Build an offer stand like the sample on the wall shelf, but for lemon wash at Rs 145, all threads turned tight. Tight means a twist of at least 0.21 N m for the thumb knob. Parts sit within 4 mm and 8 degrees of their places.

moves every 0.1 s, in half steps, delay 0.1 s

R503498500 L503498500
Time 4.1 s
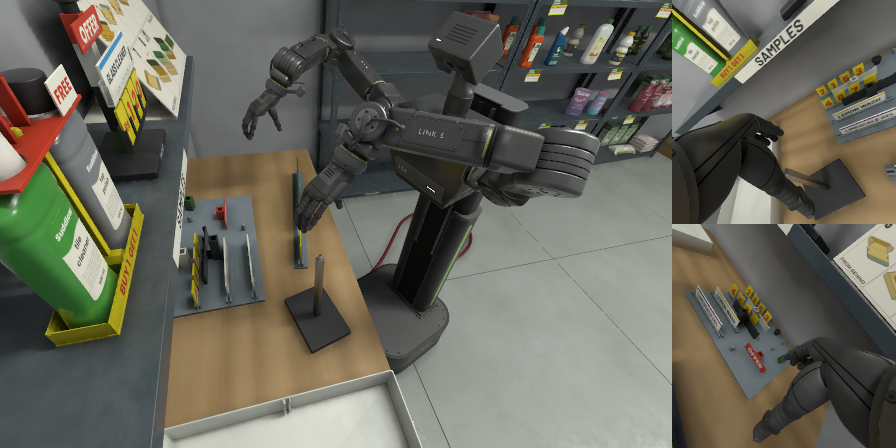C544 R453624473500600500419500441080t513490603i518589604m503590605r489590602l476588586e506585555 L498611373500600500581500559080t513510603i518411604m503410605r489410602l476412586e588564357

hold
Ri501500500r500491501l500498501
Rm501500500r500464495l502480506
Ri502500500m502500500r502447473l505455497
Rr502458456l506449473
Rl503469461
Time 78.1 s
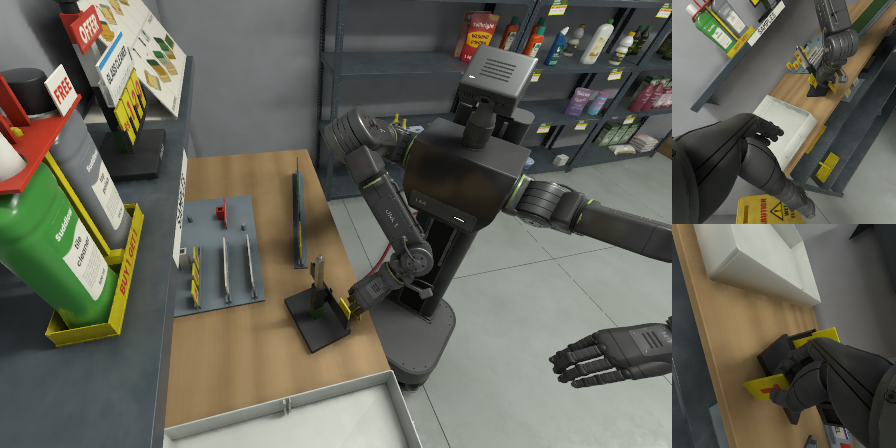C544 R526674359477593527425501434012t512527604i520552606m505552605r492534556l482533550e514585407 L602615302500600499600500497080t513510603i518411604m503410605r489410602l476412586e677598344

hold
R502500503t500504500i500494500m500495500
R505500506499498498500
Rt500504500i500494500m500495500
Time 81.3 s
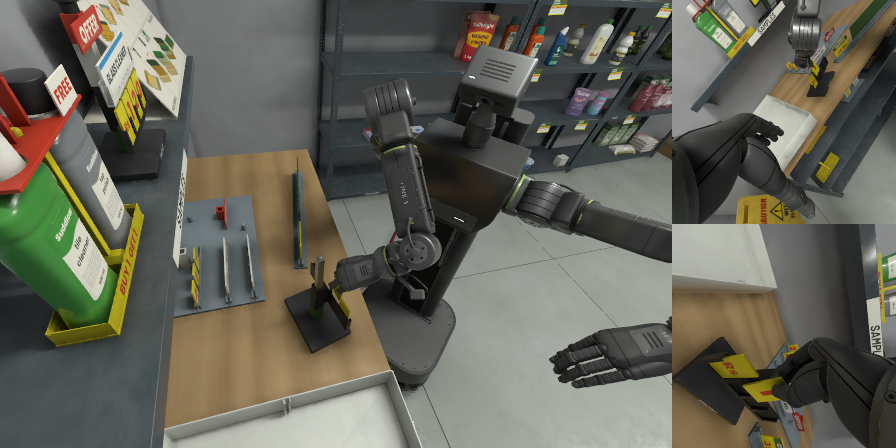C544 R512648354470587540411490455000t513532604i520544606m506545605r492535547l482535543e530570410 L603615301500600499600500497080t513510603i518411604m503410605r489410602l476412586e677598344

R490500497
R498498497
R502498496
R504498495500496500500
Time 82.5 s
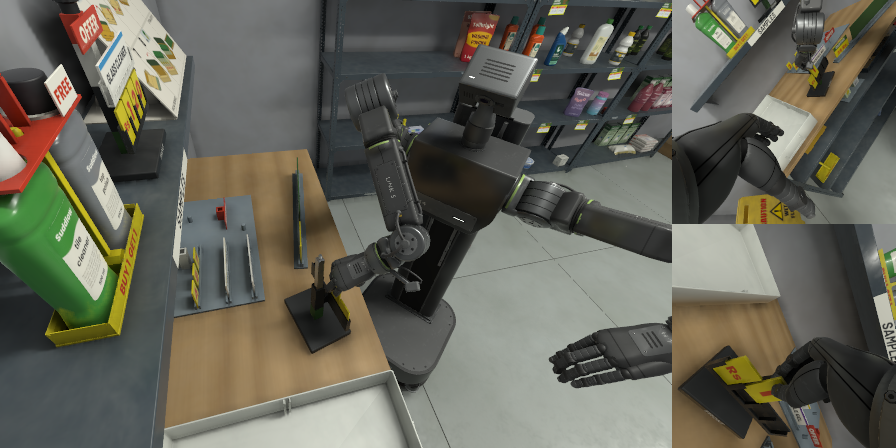C544 R511651354475593527413491452000t513532604i521544606m506545605r492535547l482535543e522570415 L602615302500600499600500497080t513510603i518411604m503410605r489410602l476412586e677598344

hold
R500500503
hold
hold
hold
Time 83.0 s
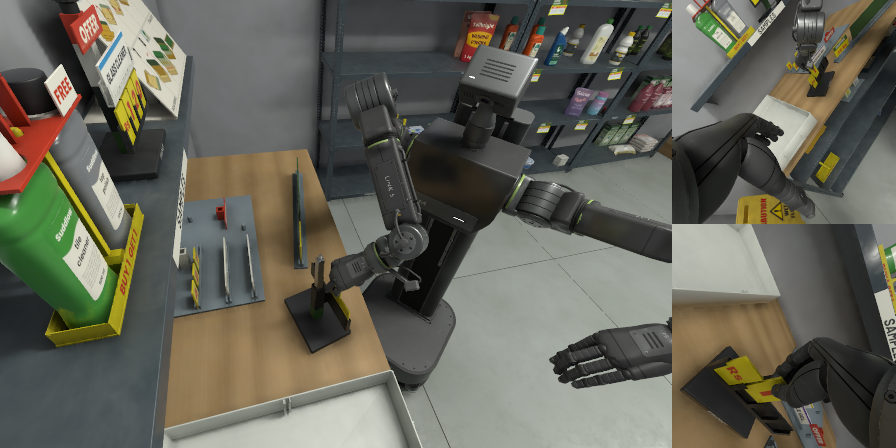C544 R511651354475593527413491452000t513532604i521544606m506545605r492535547l482535543e522570415 L603615301500600499600500497080t513510603i518411604m503410605r489410602l476412586e677598344

R499510506497502500500
R499524508495502496500
R499532508
R499530506
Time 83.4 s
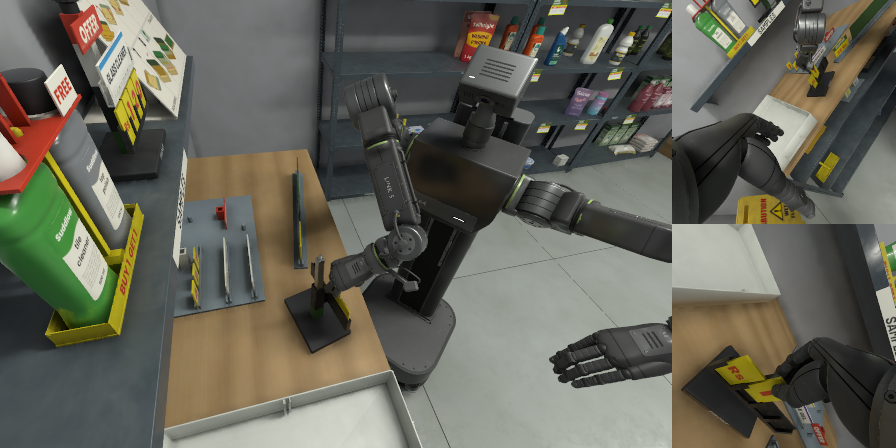C544 R511653355476594526412491453000t513532604i521544606m506545605r492535547l482535543e521571414 L603615301500600499600500497080t513510603i518411604m503410605r489410602l476412586e677598344

R501522504
R500514503e491514492
R500506503e491510494
hold
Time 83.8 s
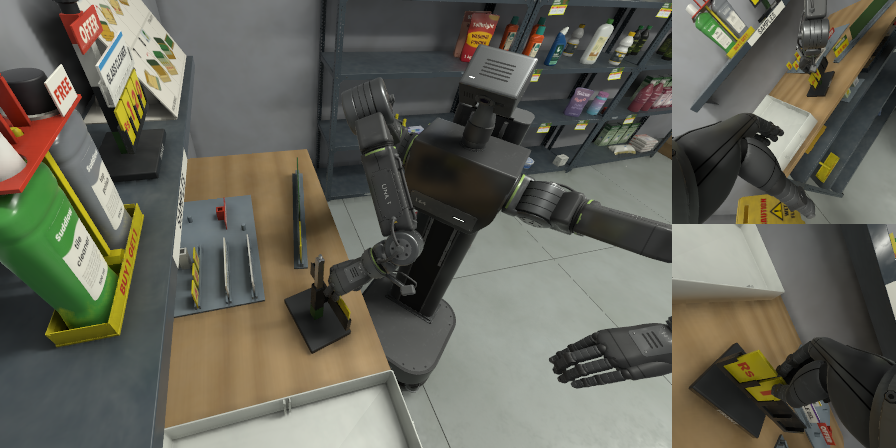C544 R511657355477594525412491453000t513532604i521544606m506545605r492535547l482535543e520573413 L603615301500600499600500497080t513510603i518411604m503410605r489410602l476412586e677598344

hold
hold
R500502503t502508497i498495498m499497499
Rt501503499i499498499m500499499
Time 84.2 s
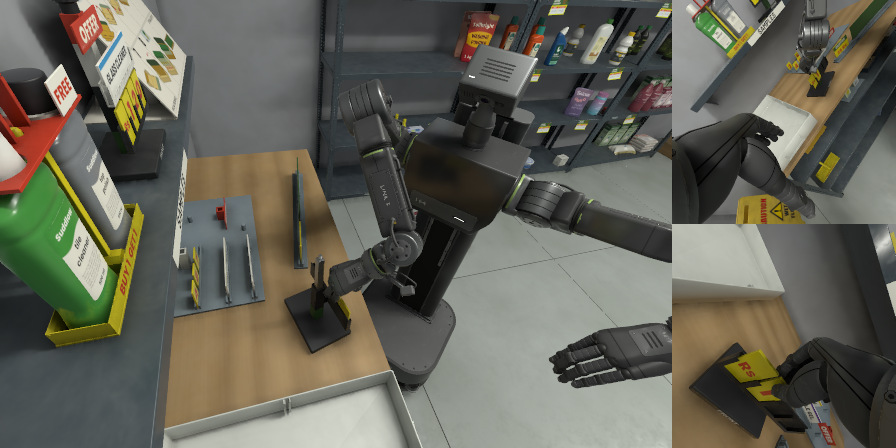C544 R511657355477594525412491453000t513532604i520544606m506545605r492535547l482535543e519573413 L603615301500600499600500497080t513510603i518411604m503410605r489410602l476412586e677598345

R500502503t500499500i500501500m500501500
Rt500499500
Rt500498500i500502500m500502500
Rt500498500i500503500m500503500
R500492503t500494500i500507500m500506500r500500501l500500501
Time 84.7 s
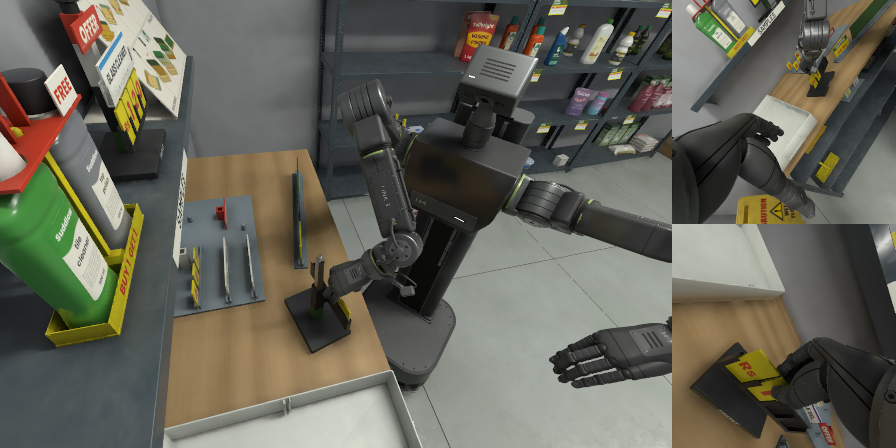C544 R511658355477594525412491453004t513530604i520546606m506547605r492535547l482535543e519573413 L603615301500600499600500497080t513510603i518411604m503410605r489410602l476412586e677598344

R501482504498500501500t500490500i500512500m500510500r500498503l500499503
R501458504t500492500m500509500r500499505
R506438508497500500500r500499503l501499504
R532420519491502494500r500500502
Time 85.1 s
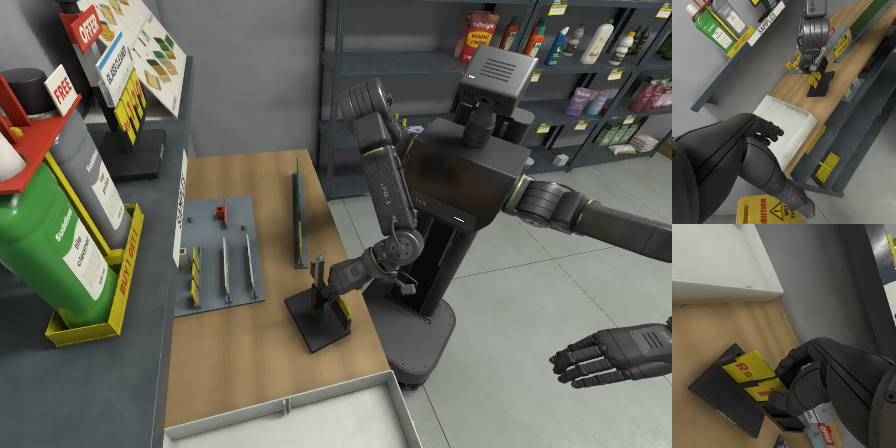C544 R511654355476594525412490453023t513521604i520557606m506557605r492534551l482534546e519570415 L603615301500600499600500497080t513510603i518411604m503410605r489410602l476412586e677598345

R555414536483504491500r500500502l500499503
R550424560472508483500l500499502e496442581
R523442580465510481500r500500502
R480466593460510478500
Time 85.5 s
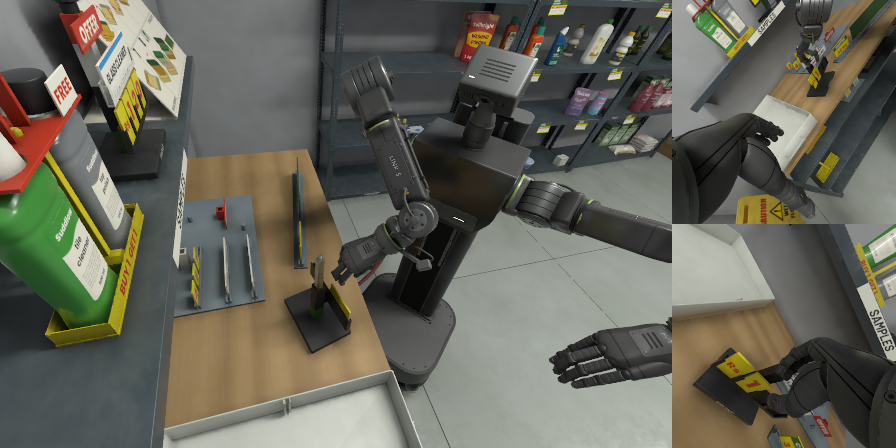C544 R518641361482597514411490456025t513520604i520559606m506559605r492534553l482533549e518561428 L603615301500600500600500497080t513510603i518411604m503410605r489410602l476412586e677598344

R447482598457510477500r500500502l500500501
R417496596459512476500e384522649
R400504586459510476500e364564652
R385512563464510479500e362598638
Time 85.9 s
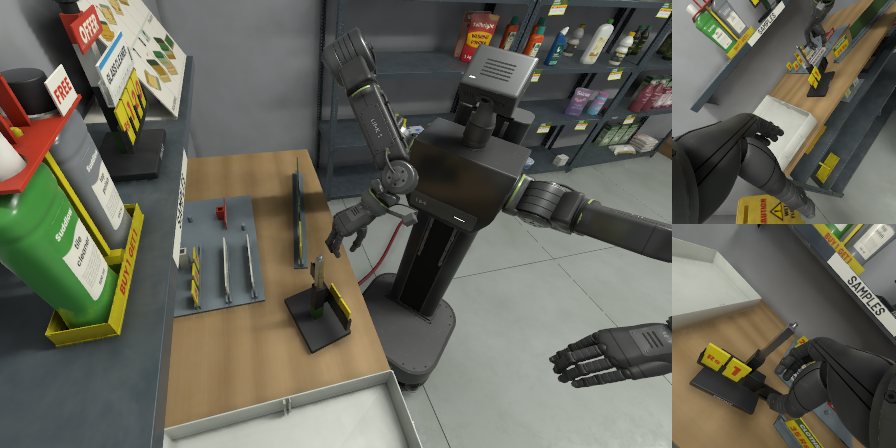C544 R510638376496599491407493464026t513520604i520559606m506559605r492534555l482532550e501562453 L603615302500600500600500497080t513510603i518411604m503410605r489410602l476412586e677598344

R372518537472508483500e377618616
R364522510480506490500e402622582
R360524491487504493500e422620557
R359526480489504496500e441608535
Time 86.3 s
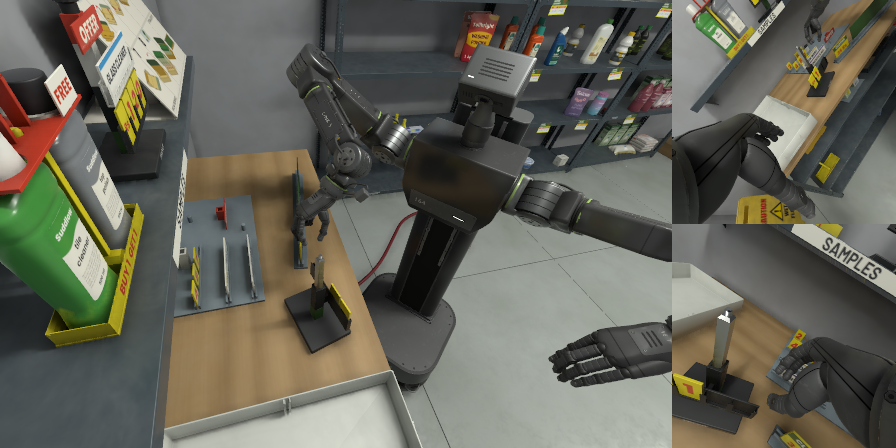C544 R489640381505597474405496468026t513520604i520559606m506559605r492534555l482532550e482582470 L602615302500600499600500497080t513510603i518411604m503410605r489410602l476412586e677598344

R358526475489504496500e455598520
R359526474490504497500e463590508
R359526474490504497500e472578499
R359526474490504497500e479562486
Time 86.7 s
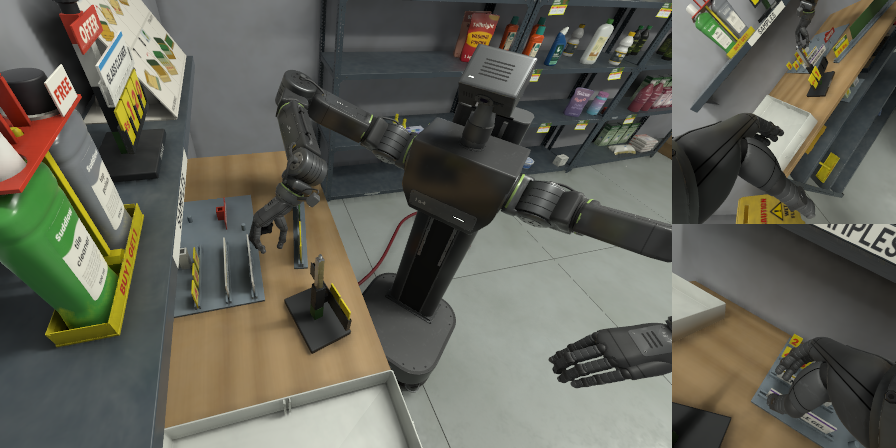C544 R465645376508595469405498470026t513520604i520559606m506559605r492534555l482532550e476598473 L602615302500600499600500497080t513510603i518411604m503410605r489410602l476412586e677598344

R359526474489502496500e487540480
R361526473488502497500
R363528472488502497500
R374542473489502498500
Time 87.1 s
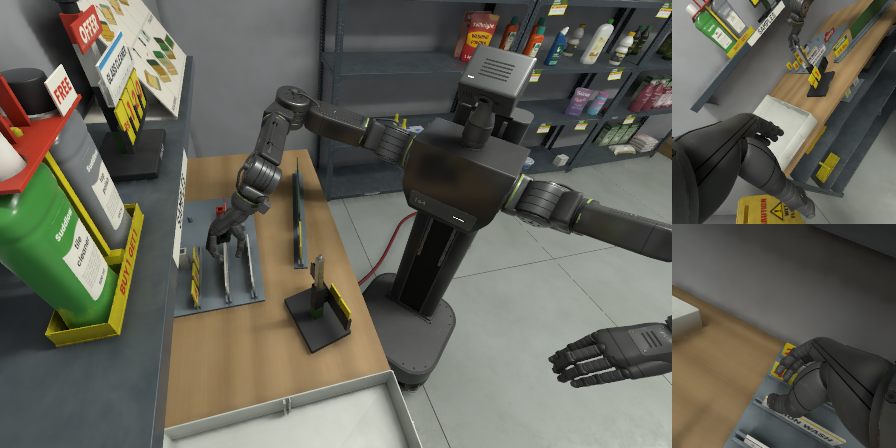C544 R441649372510593464404500472026t513520604i520559606m506559605r492534555l482532550e474604468 L602615302500600499600500497080t513510603i518411604m503410605r489410602l476412586e677598344

R391556475492502499500
R427570483494502499500
R460572490496502501500
R485554494
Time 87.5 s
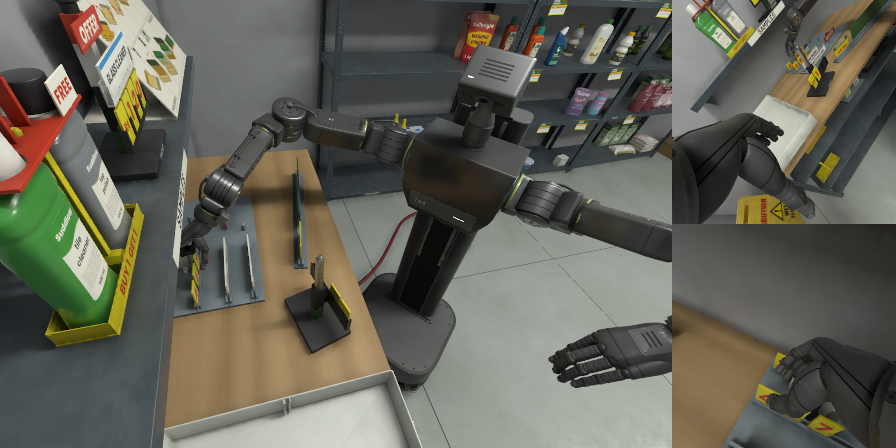C544 R424659368512591460404500472026t513520604i520559606m506559605r492534555l482532550e472610461 L602615302500600499600500497080t513510603i518411604m503410605r489410602l476412586e677598345

R498532497e499506483
Re500498487
hold
hold
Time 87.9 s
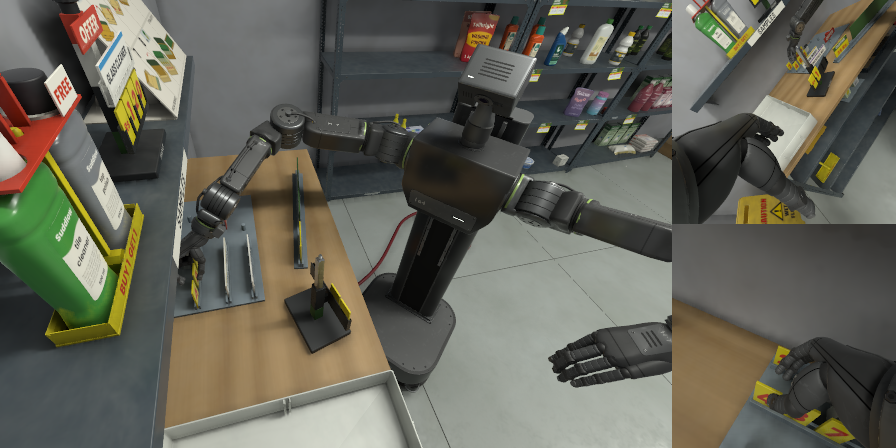C544 R423665367511591459404500473026t513520604i520559606m506559605r492534555l482532550e472611460 L602615302500600499600500497080t513510603i518411604m503410605r489410602l476412586e677598345

hold
hold
hold
R501498502
R503498500
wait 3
R501510502t500502500i500496499m500498500
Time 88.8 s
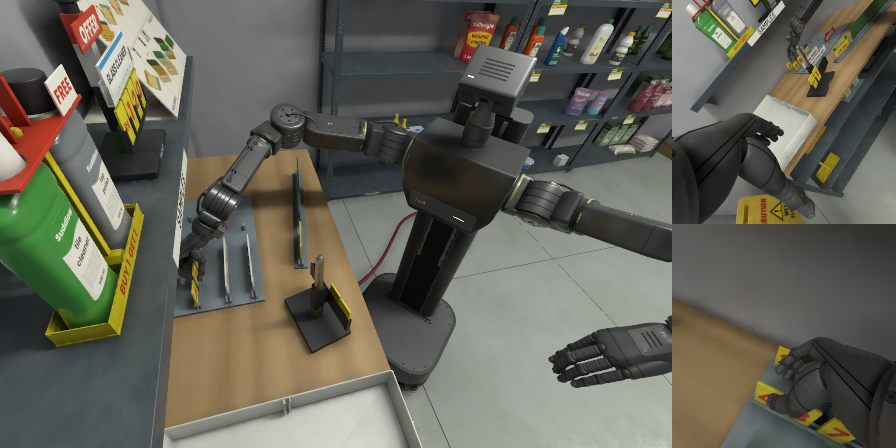C544 R423665367511591459404499473026t513520604i520559606m506559605r492534555l482532550e472610459 L602615302500600499600500497080t513510603i518411604m503410605r489410602l476412586e677598345

R501524502t500504500i500494499m500496500
R501532502i500495500m500496500
R502532503t500504500i500497500m500496500
R504522502i500496500m500495500
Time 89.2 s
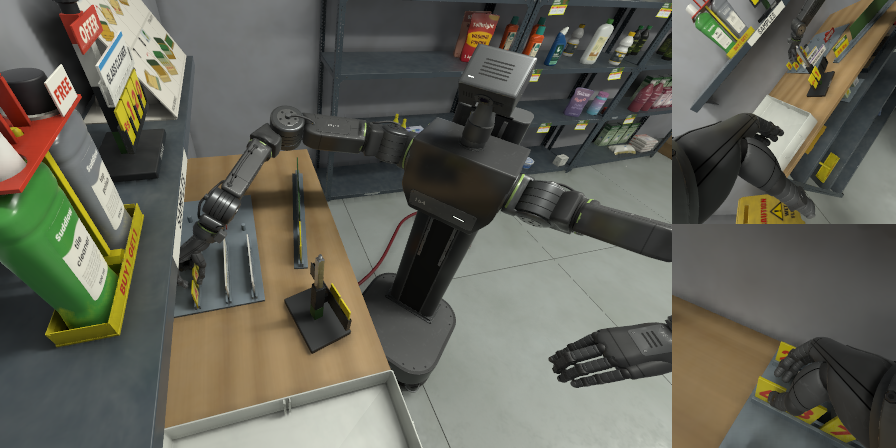C544 R423670367511591459404499473017t513524604i520553605m506554605r492534555l482532550e472612459 L602615302500600499600500497080t513510603i518411604m503410605r489410602l476412586e677598345

R504514502t500503500i500496500
Rt500503500i500496500m500495500
R501502502t500503500i500496500m500495500
Rt500503500i500496500m500495500
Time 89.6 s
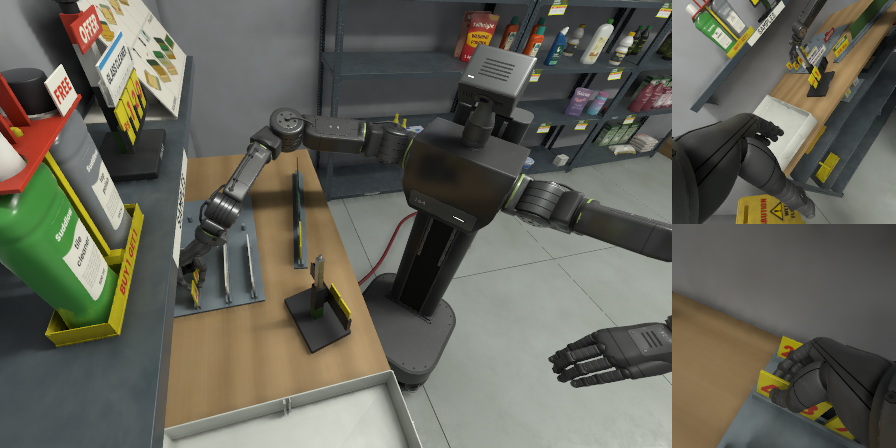C544 R424672367511591459404499473008t513528604i520548605m506548605r492534555l482532550e472613458 L602615302500600499600500497080t513510603i518411604m503410605r489410602l476412586e677598345

Rt500504500i500496500m500495500
Ri500495500m500495500
R501494502t500504500
R501466502t500503499i499499499m499498499
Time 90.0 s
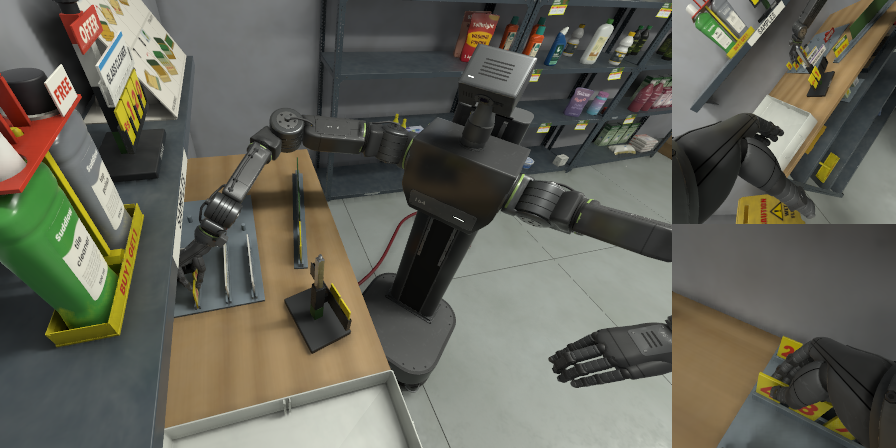C544 R423671367511591459404499473001t513530605i521544606m506544606r492534555l482532550e472613458 L602615302500600499600500497080t513510603i518411604m503410605r489410602l476412586e677598345

R505436504t501507497i498498498m499497497r500500498l500501498
R525412506501498502500t501512495i498496497m499495496l501500498
R550406512503496500500t501511496i499496498r500500497l501500498e505460534
R585424518506494501500i499495498l501500498e506464544
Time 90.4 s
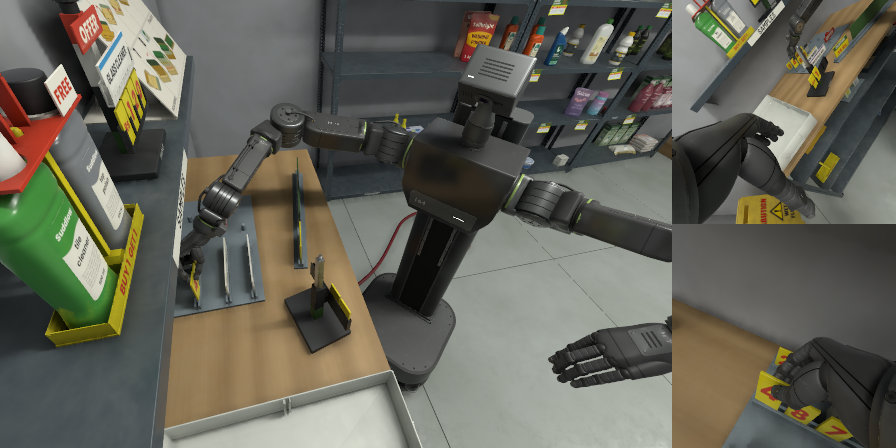C544 R427660368511591460404499472000t513532604i520545605m505544605r492534553l482533548e473609462 L602615302500600499600500497080t513510603i518411604m503410605r489410602l476412586e677598345

R612444525507492502500r500500498e506470551
R630460529508490504500r500500498l500500498e506478551
R636466530508488504500e507482545
R639468530510488503500r500500498l500500498e507484535
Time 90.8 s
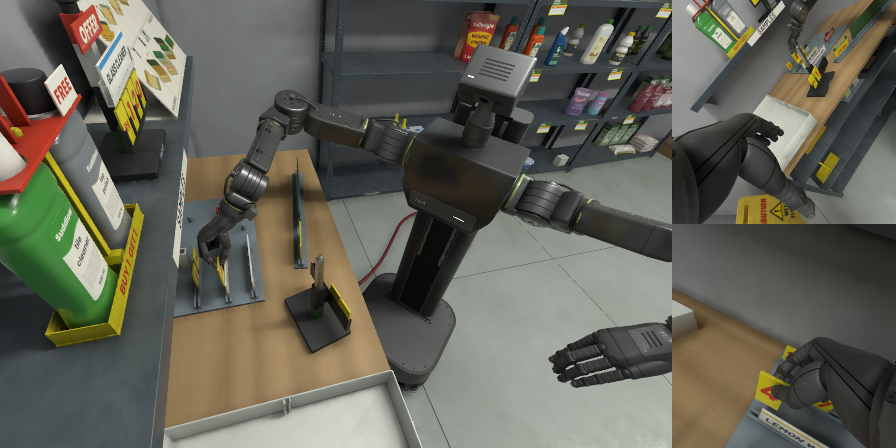C544 R446651372511593464405498468000t513532604i520545605m505544604r492534551l482533546e474604471 L602615302500600499600500497080t513510603i518411604m503410605r489410602l476412586e677598344

R639470530510488503500e506486528
R639468530510488503500t500509497r500500498l500501498e508480517
R639468530508488501500e507476510
R640468532508488501500e509470498
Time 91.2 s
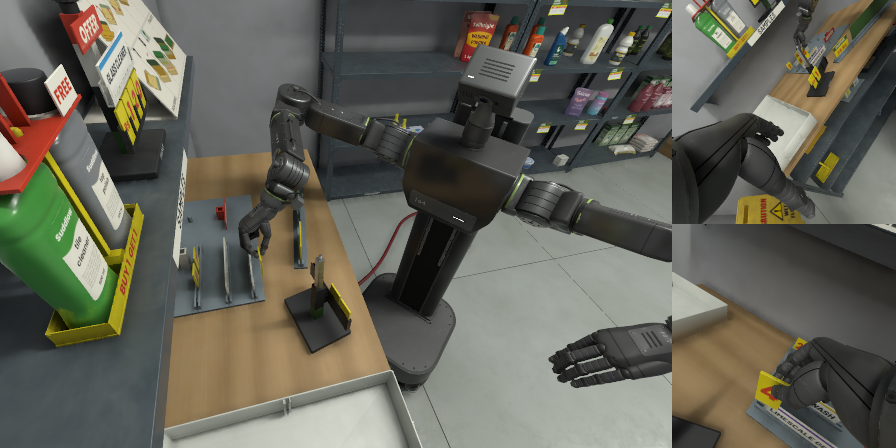C544 R469646377511595469408498461000t513532604i520544605m505544604r492534549l482534544e475601475 L602615302500600500600500497080t513510603i518411604m503410605r489410602l476412586e677598344

R640470529508488501500m500495498r499501499l500501499
R637476521510490503500
R630484506508490501500e520436447
R611500481508492501500e525430423
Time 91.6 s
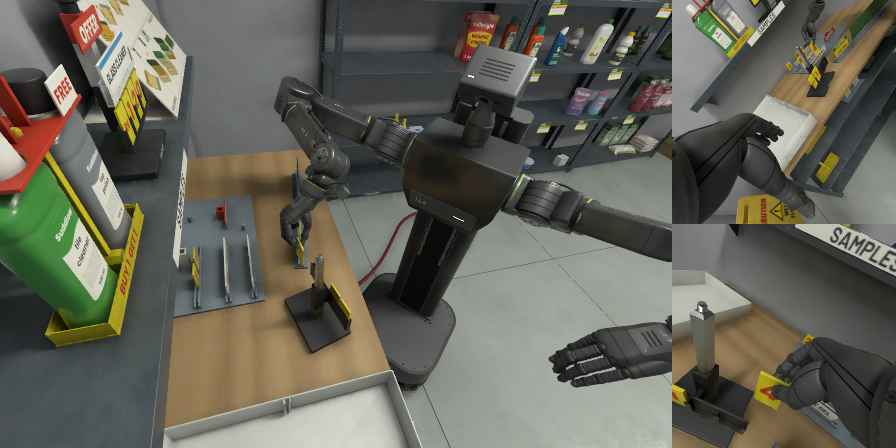C544 R492642380511596474410498456000t513532604i520544605m506544605r491535548l482535543e477594471 L602615302500600499600500497080t513510603i518411604m503410605r489410602l476412586e677598344

R588516458r500501499e531430409
R562526445e531446406
R540528447e525464418
R522520463e518482444
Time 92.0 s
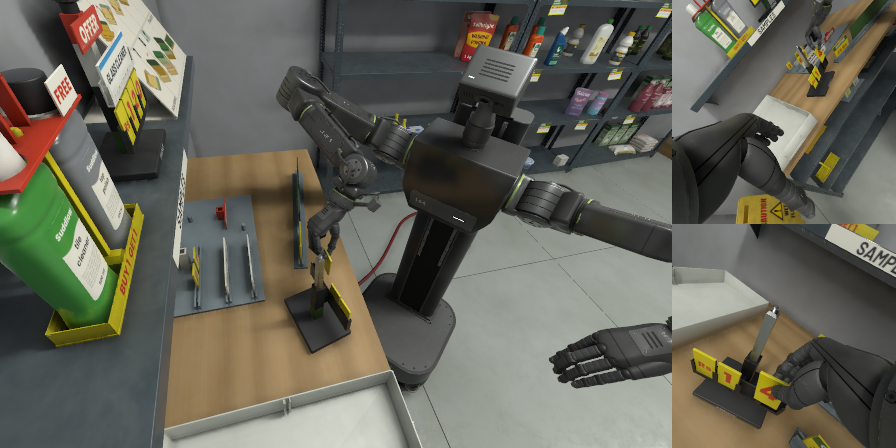C544 R505645372511597477411499454000t513532604i520544605m506544605r491535547l482535543e482584456 L603615301500600499600500497080t513510603i518411604m503410605r489410602l476412586e677598344

R510512480
hold
R502500499
hold
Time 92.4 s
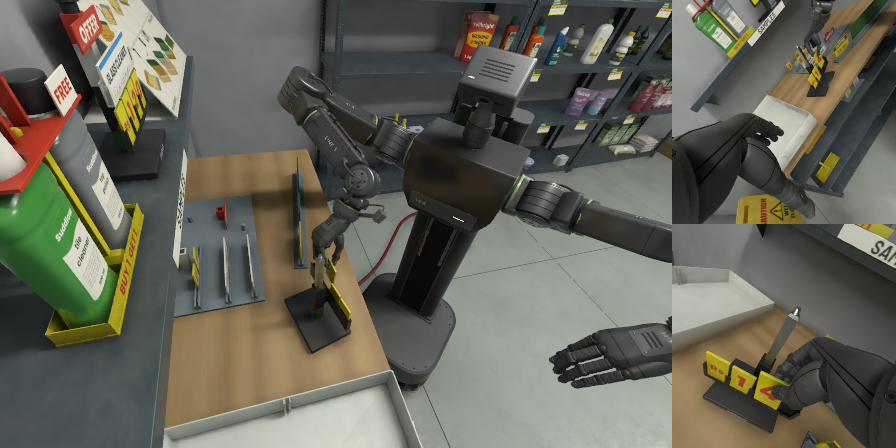C544 R506647369511597477411499454000t513532604i520544605m506544605r491535547l482535543e483583452 L603615302500600499600500497080t513510603i518411604m503410605r489410602l476412586e677598344

hold
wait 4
R498500504
hold
R498500504
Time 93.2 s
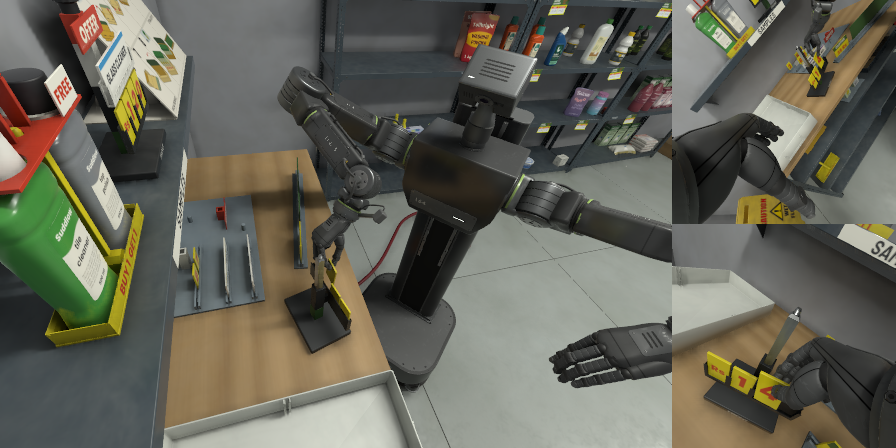C544 R506647369511597477411499454000t513532604i520544605m506544605r491535547l482535543e483584452 L603615302500600499600500497080t513510603i518411604m503410605r489410602l476412586e677598344

Ri499496499r500501500
hold
R500498503
hold
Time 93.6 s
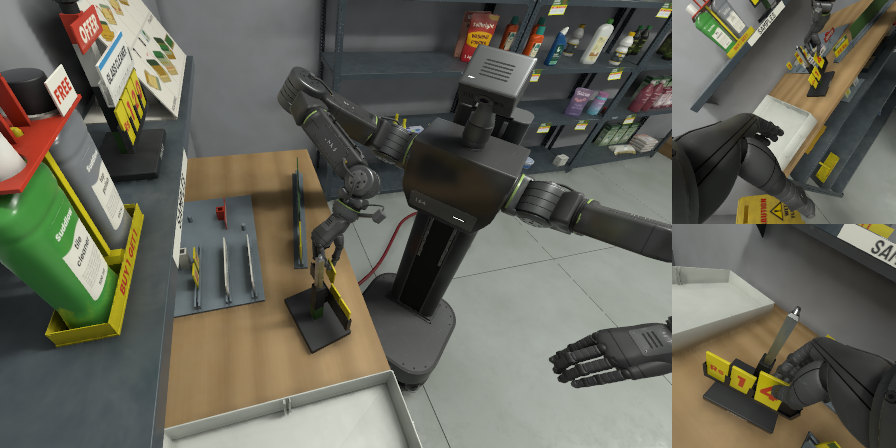C544 R506647369511597477411499454000t513532604i520544605m506544605r492536547l482535543e483584452 L603615302500600499600500497080t513510603i518411604m503410605r489410602l476412586e677598344

R500498503498498504500
R500498500498496511500
R499498498498494514500
R495498496
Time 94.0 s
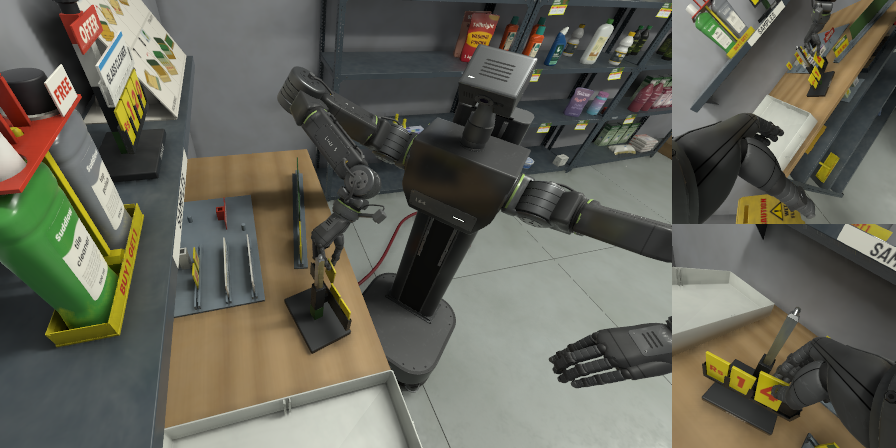C544 R505647369508597476412496453000t513532604i520544605m506544605r492536547l482535543e483583452 L603615302500600499600500497080t513510603i518411604m503410605r489410602l476412586e677598344

R492498496
R486500495
R488500497
R490500497
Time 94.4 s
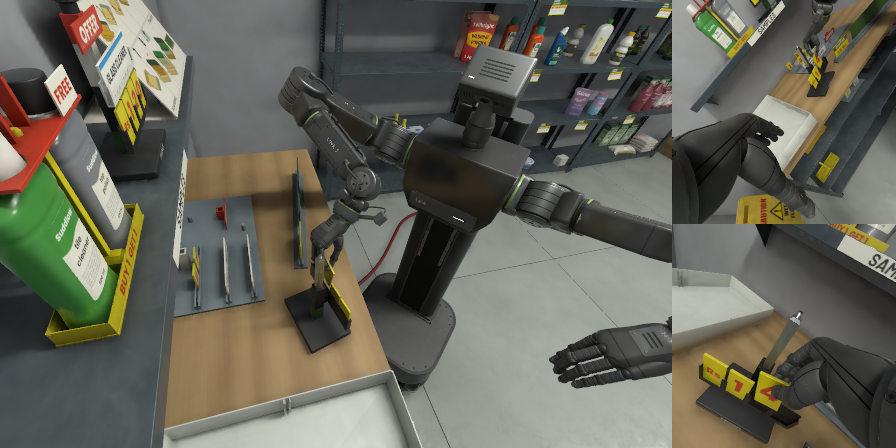C544 R504647368505597476413493451000t513532604i520544605m506544605r492536547l482535543e483584451 L603615301500600499600500497080t513510603i518411604m503410605r489410602l476412586e677598344

R498498497
R504498495
R505500494499496498500
R504500495497490500500
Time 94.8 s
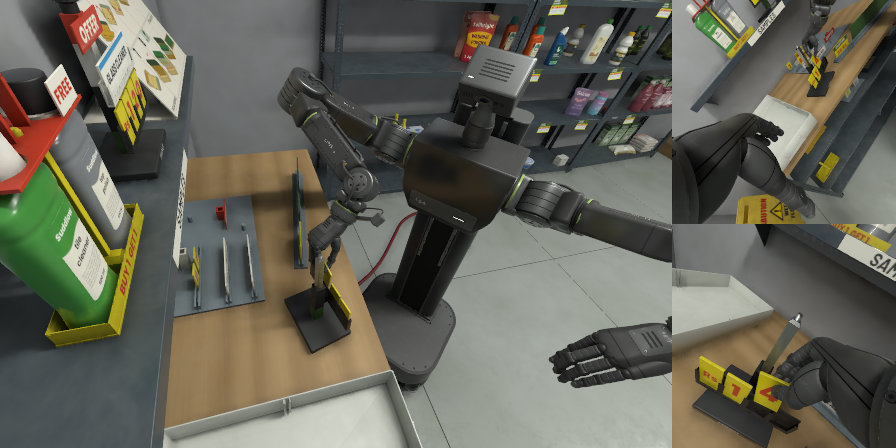C544 R503647367505597476413493451000t513532604i520544605m506544605r492536547l482535543e483584451 L603615302500600499600500497080t513510603i518411604m503410605r489410602l476412586e677598344

R499502498495486496500
R495506506491488494500
R493512513486494491500
R492520519480500487500
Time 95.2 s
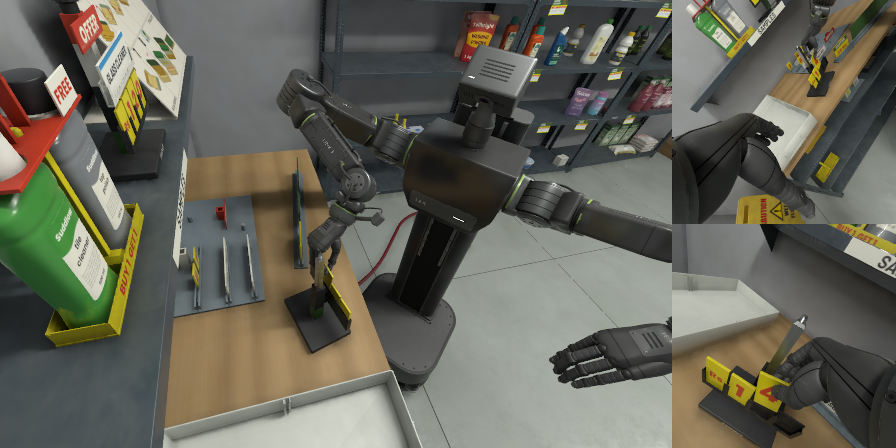C544 R503647366509596473416493446000t513532604i520544605m506544605r492536547l482535543e481587454 L603615301500600499600500497080t513510603i518411604m503410605r489410602l476412586e677598344

R493518518482504489500
hold
hold
Rm499494497
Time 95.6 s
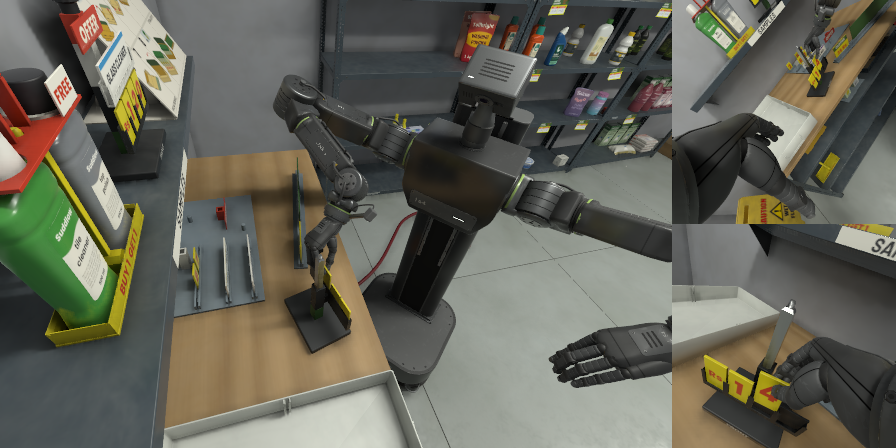C544 R503650368514592465415493448000t513532604i520544605m506544605r492536547l482535543e478591458 L602615302500600499600500497080t513510603i518411604m503410605r489410602l476412586e677598344

R501500502
hold
R500502503
R499512506496500498500e498504501
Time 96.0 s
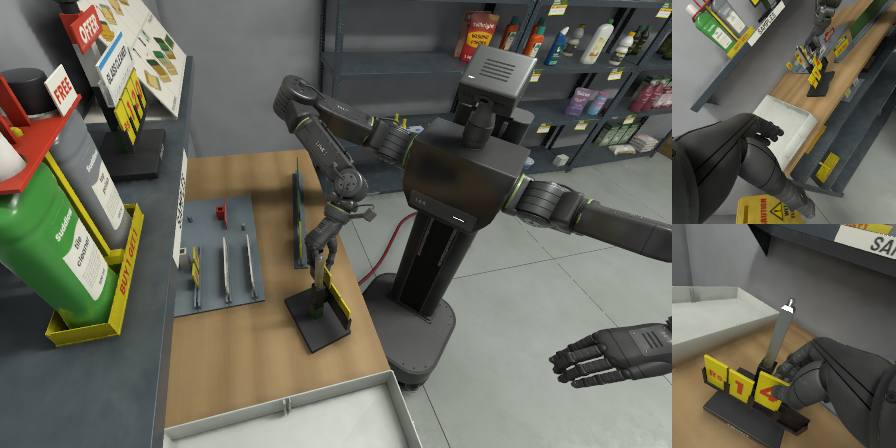C544 R503650368514592464415493448000t513532604i520544605m506544605r492536547l482535543e478591458 L603615302500600499600500497080t513510603i518411604m503410605r489410602l476412586e677598344

R499526508495502496500
R499532508
R500532507
R501522504
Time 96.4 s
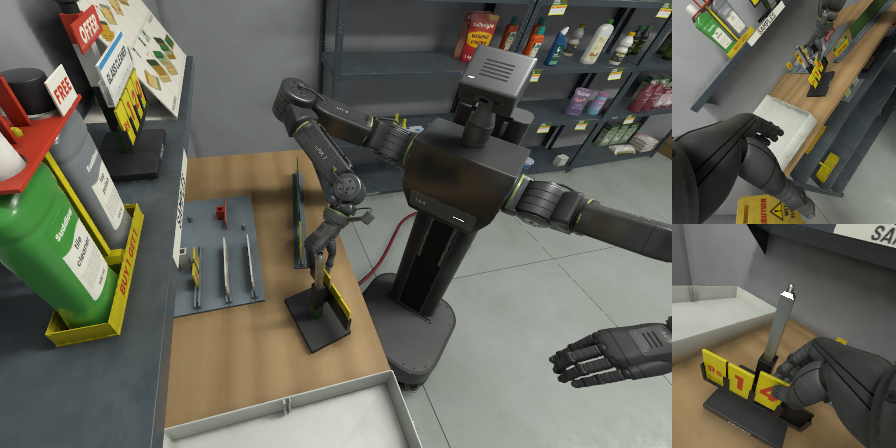C544 R502655369515591462414493449000t513532604i520544605m506544605r492536547l482535543e477593458 L603615302500600499600500497080t513510603i518411604m503410605r489410602l476412586e677598344

R500514503
hold
hold
hold
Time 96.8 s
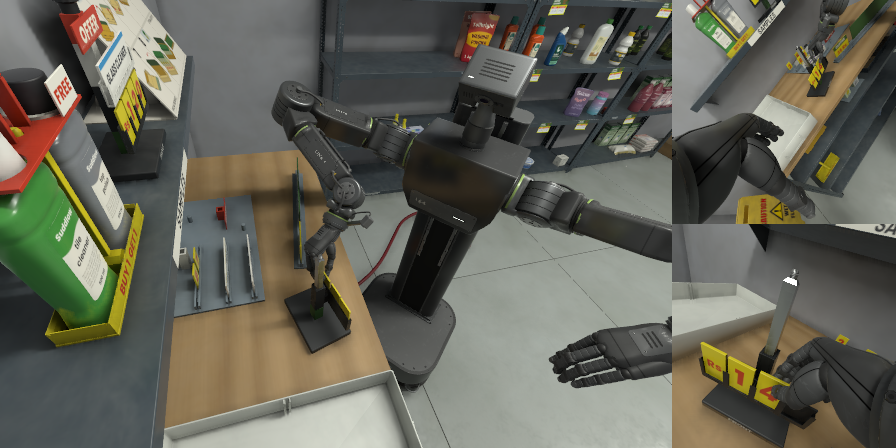C544 R502657369515591462414493449000t513532604i520544605m506544605r492536547l482535543e477594458 L603615302500600499600500497080t513510603i518411604m503410605r489410602l476412586e677598344

R501500502t500507498i500497499m499496498
R501502502t500502499i500499499m500498499
Rt500499500i500501500m500501500
R500502503t500499500i500502500
Rt500499500i500502500m500502500
Rt500498500i500503500m500503500
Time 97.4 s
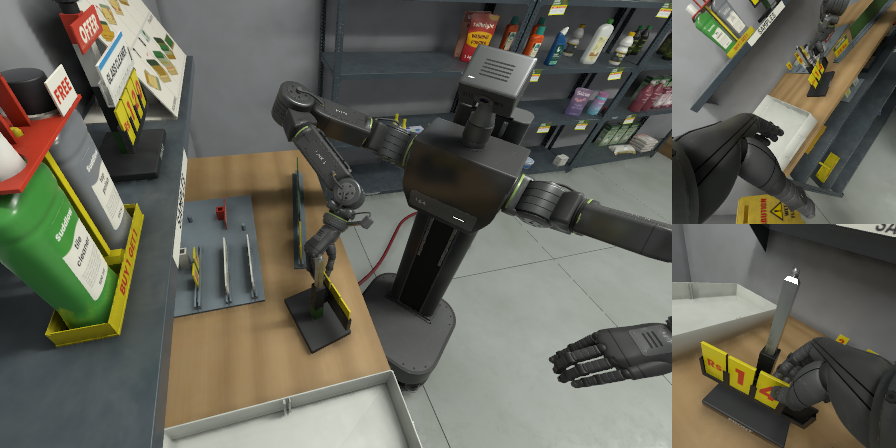C544 R502657369515591462414493449003t513530604i520546605m506545605r492536547l482535543e477595458 L603615302500600499600500497080t513510603i518411604m503410605r489410602l476412586e677598344

R500492503t500494500i500507500m500507500r500499501l500500501
R502482503t500490500i500511500m500512500r500500503l501498502
R502458503t500493500r500500504l500499504
R497436502r500499503l500499503e509472521
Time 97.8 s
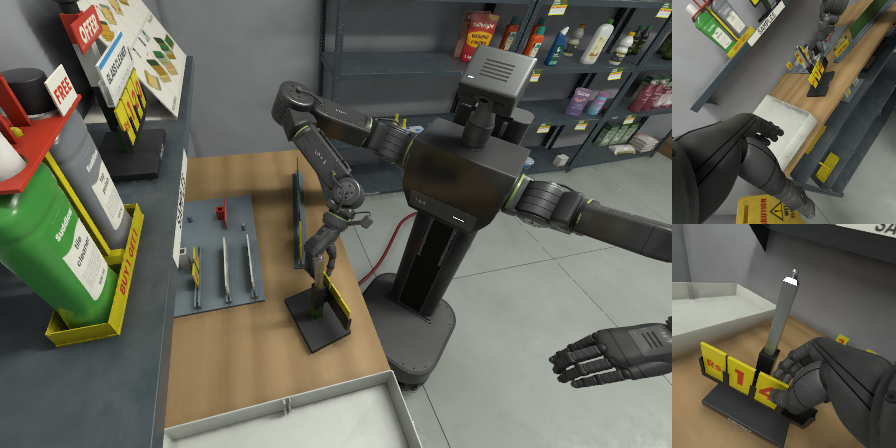C544 R503656369515591462414493449019t513523604i520555605m506554605r492536549l482534545e477594458 L603615302500600499600500497080t513510603i518411604m503410605r489410602l476412586e677598344

R475420507500502500500m499502500r500497504e509470541
R450420510499504498500r500498503l500500501e504486555
R415450517499506498500l500500501e490526566
R386488522499508498500r500500502l500500501
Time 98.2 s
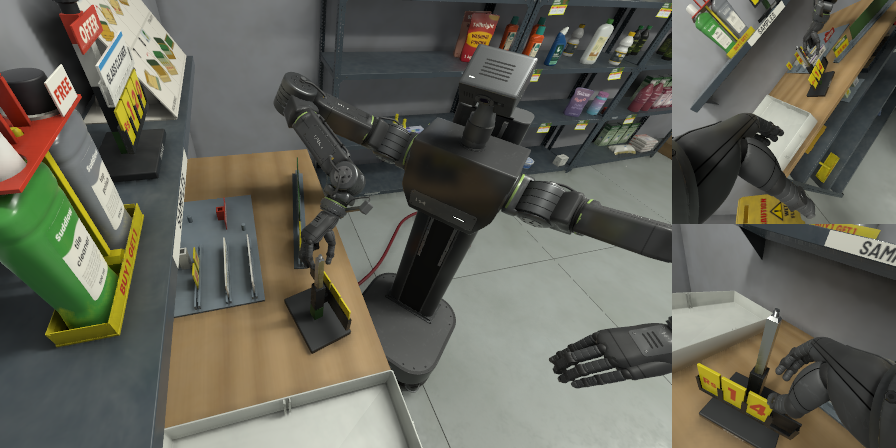C544 R498643370515591462414493450025t513521604i520558605m505558605r492533554l482533547e478592467 L603615302500600499600500497080t513510603i518411604m503410605r489410602l476412586e677598344

R367516526500510497500l500500501
R359526527500512497500l501500501e484566555
R359528527500512497500l501500502
R362528527499512498500
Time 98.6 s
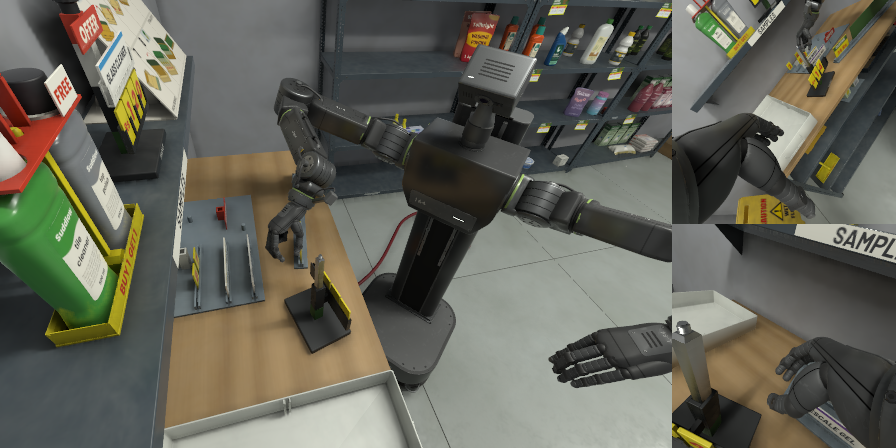C544 R476645373515591461411495454025t513520604i520558605m505558605r492533555l482533549e475602477 L602615302500600499600500497080t513510603i518411604m503410605r489410602l476412586e677598344

R362528527500510500500
R362528527500510500500
R361528526500512500500
R361526526499512498500
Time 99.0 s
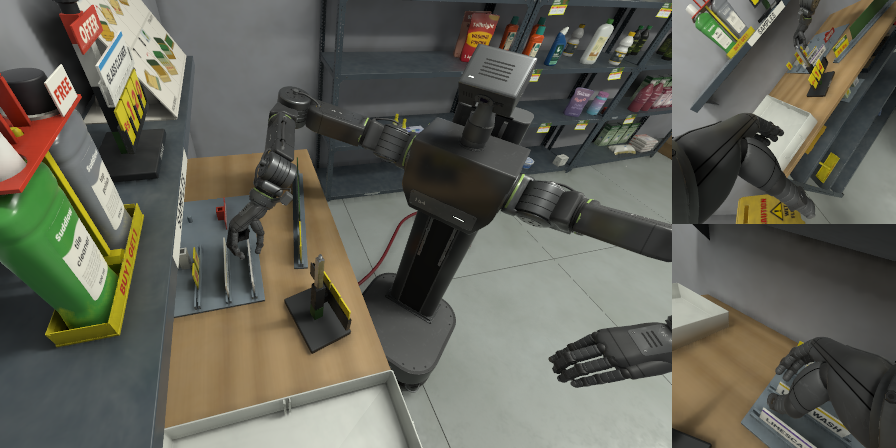C544 R452650377514591461409496460025t513521604i520558605m505558605r492533555l482533550e474608480 L602615302500600499600500497080t513510603i518411604m503410605r489410602l476412586e677598344

R361526526499512498500
R361526526500512497500
R361528526502512499500
R363528524500512500500
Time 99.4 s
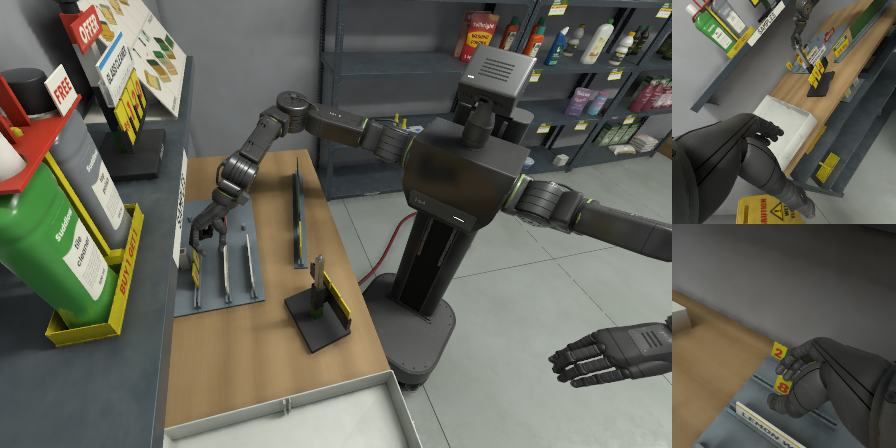C544 R428655382513591460406499466025t513521604i520558605m505558605r492533555l482533550e473610477 L602615302500600499600500497080t513510603i518411604m503410605r489410602l476412586e677598344

R363528522500512500500
R369530519500510500500
R390536511500508500500
R417540500
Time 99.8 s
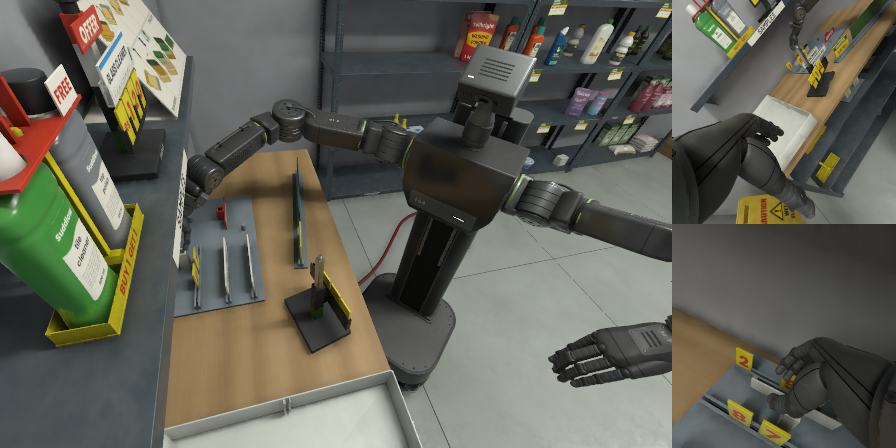C544 R405660386512591460404500471025t513521604i520558605m505558605r492533555l482533550e472614465 L602615302500600499600500497080t513510603i518411604m503410605r489410602l476412586e677598345

R451532495
R475520494
R492508496
hold
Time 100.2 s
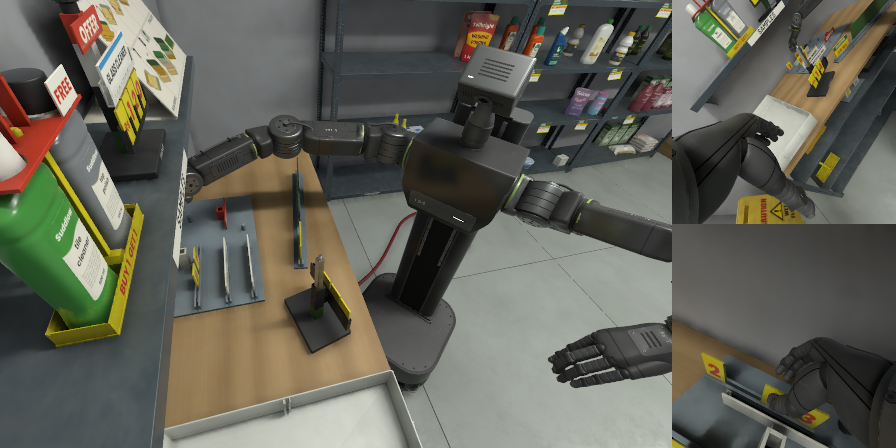C544 R396665385512591459404500472025t513521604i520558605m505558605r492533555l482533550e472619457 L602615302500600499600500497080t513510603i518411604m503410605r489410602l476412586e677598345

hold
hold
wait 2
R504498499
hold
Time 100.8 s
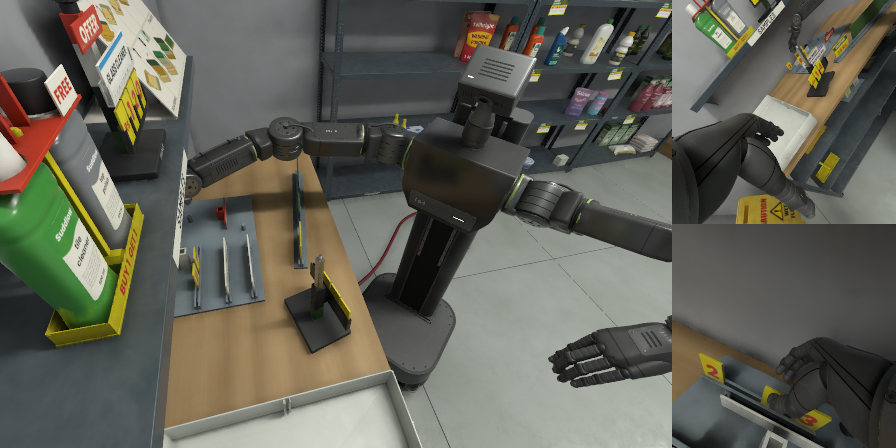C544 R396665385511591459404500473025t513521604i520558605m505558605r492533555l482533550e472619457 L602615302500600499600500497080t513510603i518411604m503410605r489410602l476412586e677598345

R504498499
hold
hold
hold
R504510502t500503500i500496500m500495500
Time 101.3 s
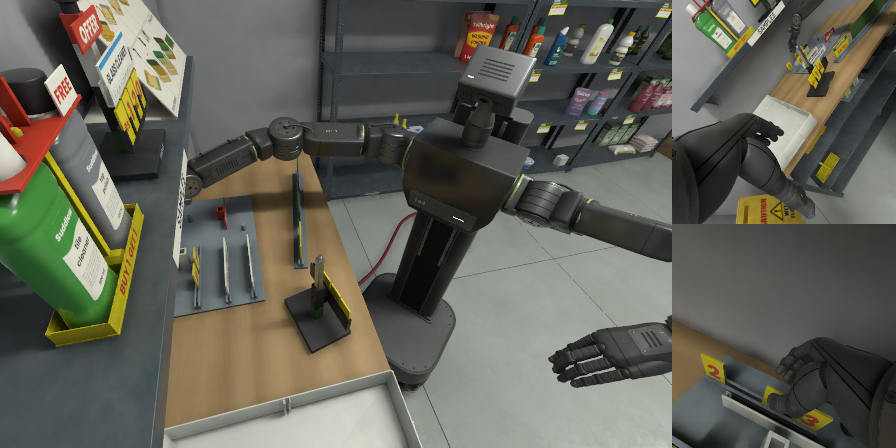C544 R396665384511591459404499473025t513521604i520558605m505558605r492533555l482533550e472619457 L602615302500600499600500497080t513510603i518411604m503410605r489410602l476412586e677598345

R504522502
R504530502500502500500t500503500i500496500m500495500
R504530502t500503500i500496500m500495500
R503522500i500496500m500495500
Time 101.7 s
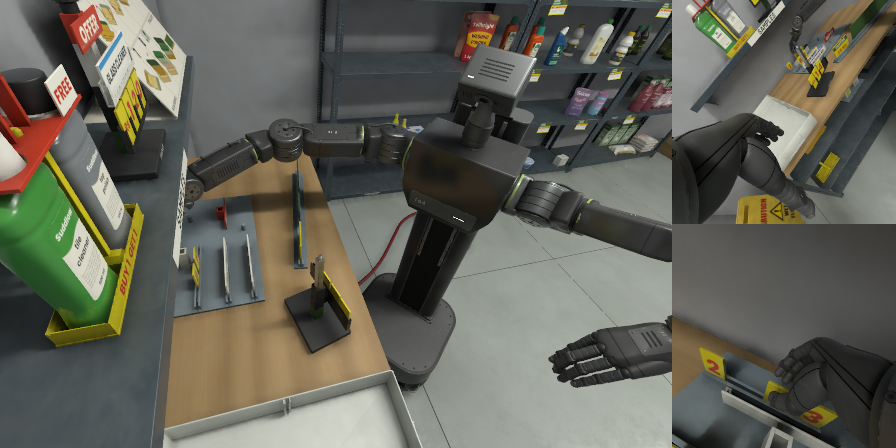C544 R396670384511591459404500473016t513524604i520553605m505552605r492533555l482533550e472621457 L602615302500600499600500497080t513510603i518411604m503410605r489410602l476412586e677598345

R503514500t500503500i500496500m500495500
Rt500503500i500496500m500495500
Ri500496500m500495500
R502498503t500503500i500496500m500495500
